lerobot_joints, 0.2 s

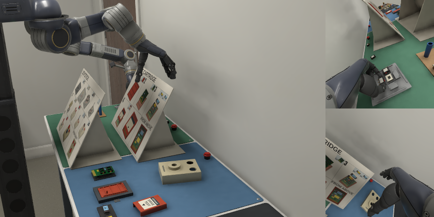R joints -28 96 77 124 -65 -100 -92, 392 -331 322, 0 0 -100, 100 0 0, 96, tips 15 -12 123, 21 106 124, 4 106 125, -13 107 122, -28 104 102. L joints 52 61 -89 47 107 -78 -85, 483 297 34, -21 -4 -98, -22 98 1, 13, tips 15 -28 124, 15 -67 125, 7 -45 63, -10 -42 57, -22 -41 52. Torso joints 652. Base. Camera -41 -1546 666, 33 88 -34, 93 -37 -4
{"right_j1.pos": -27.7, "right_j2.pos": 95.6, "right_j3.pos": 77.3, "right_j4.pos": 124.2, "right_j5.pos": -64.5, "right_j6.pos": -100.5, "right_j7.pos": -91.9, "right_grip.pos": 100, "right_thumb_x.pos": 15.0, "right_thumb_y.pos": -12.1, "right_thumb_z.pos": 123.1, "right_index_x.pos": 21.1, "right_index_y.pos": 105.7, "right_index_z.pos": 124.2, "right_middle_x.pos": 4.0, "right_middle_y.pos": 106.3, "right_middle_z.pos": 125.3, "right_ring_x.pos": -12.5, "right_ring_y.pos": 106.7, "right_ring_z.pos": 121.6, "right_little_x.pos": -28.1, "right_little_y.pos": 104.4, "right_little_z.pos": 102.2, "left_j1.pos": 51.8, "left_j2.pos": 61.2, "left_j3.pos": -89.5, "left_j4.pos": 46.7, "left_j5.pos": 106.9, "left_j6.pos": -78.0, "left_j7.pos": -85.4, "left_grip.pos": 13, "left_thumb_x.pos": 15.3, "left_thumb_y.pos": -28.0, "left_thumb_z.pos": 124.3, "left_index_x.pos": 15.1, "left_index_y.pos": -66.6, "left_index_z.pos": 124.9, "left_middle_x.pos": 6.8, "left_middle_y.pos": -44.8, "left_middle_z.pos": 63.3, "left_ring_x.pos": -10.4, "left_ring_y.pos": -41.8, "left_ring_z.pos": 57.2, "left_little_x.pos": -21.7, "left_little_y.pos": -41.4, "left_little_z.pos": 51.8, "t1.pos": 652.5, "forward.pos": 0.0, "left.pos": 0.0, "turn_left.pos": 0.0}

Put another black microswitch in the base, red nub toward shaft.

{"right_j1.pos": -27.7, "right_j2.pos": 95.6, "right_j3.pos": 77.3, "right_j4.pos": 124.1, "right_j5.pos": -64.5, "right_j6.pos": -100.4, "right_j7.pos": -91.9, "right_grip.pos": 100, "right_thumb_x.pos": 14.9, "right_thumb_y.pos": -12.0, "right_thumb_z.pos": 123.1, "right_index_x.pos": 21.1, "right_index_y.pos": 105.6, "right_index_z.pos": 124.3, "right_middle_x.pos": 3.9, "right_middle_y.pos": 106.3, "right_middle_z.pos": 125.3, "right_ring_x.pos": -12.6, "right_ring_y.pos": 106.7, "right_ring_z.pos": 121.6, "right_little_x.pos": -28.2, "right_little_y.pos": 104.3, "right_little_z.pos": 102.2, "left_j1.pos": 51.7, "left_j2.pos": 61.1, "left_j3.pos": -89.4, "left_j4.pos": 46.5, "left_j5.pos": 106.9, "left_j6.pos": -78.0, "left_j7.pos": -85.5, "left_grip.pos": 12, "left_thumb_x.pos": 15.3, "left_thumb_y.pos": -27.5, "left_thumb_z.pos": 124.3, "left_index_x.pos": 15.0, "left_index_y.pos": -66.8, "left_index_z.pos": 125.0, "left_middle_x.pos": 6.7, "left_middle_y.pos": -44.3, "left_middle_z.pos": 64.0, "left_ring_x.pos": -10.6, "left_ring_y.pos": -42.0, "left_ring_z.pos": 57.0, "left_little_x.pos": -21.3, "left_little_y.pos": -41.4, "left_little_z.pos": 51.7, "t1.pos": 652.5, "forward.pos": 0.0, "left.pos": 0.1, "turn_left.pos": 0.0}
